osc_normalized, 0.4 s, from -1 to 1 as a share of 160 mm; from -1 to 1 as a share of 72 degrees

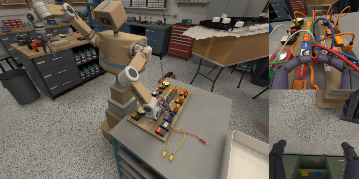R 429 -290 1225, 2 0 -100, 0 100 0, 126, tips 0 -74 146, 0 74 147. L 78 503 904, -90 -7 -42, -5 100 -7, 8, tips 0 13 130, 0 -11 130. Base. Camera 744 729 1551, -64 -48 -60, -60 80 0

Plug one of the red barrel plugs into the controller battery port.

[0.000, 0.000, 0.000, 0.000, 0.000, 0.000, -1.00, 0.000, 0.000, 0.000, 0.000, 0.000, 0.000, -0.051, -0.006, 0.000, 0.000, 0.000, 0.000, 1.00, 0.000, 0.000, 0.000, 0.000, 0.000, 0.000, 0.000, 0.000, 0.000]
